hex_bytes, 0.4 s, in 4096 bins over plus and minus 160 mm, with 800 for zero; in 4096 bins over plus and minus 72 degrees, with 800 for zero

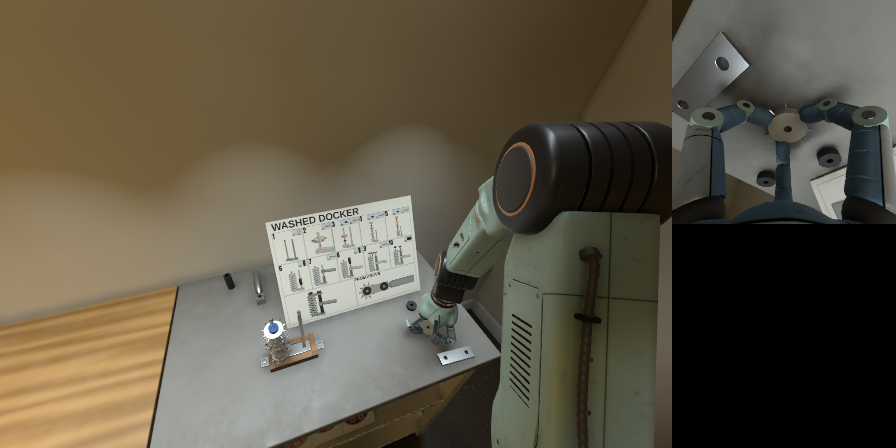R 257 675 365, 0 100 0, -59 0 80, 36, tips 0 -22 132, 24 13 132, -24 13 132. Base. Camera 1534, 0 63 78, 100 0 0

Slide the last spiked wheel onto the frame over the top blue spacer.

8F687063E8008007EADC38008147F47E57F07EE81A7F17ED800800800
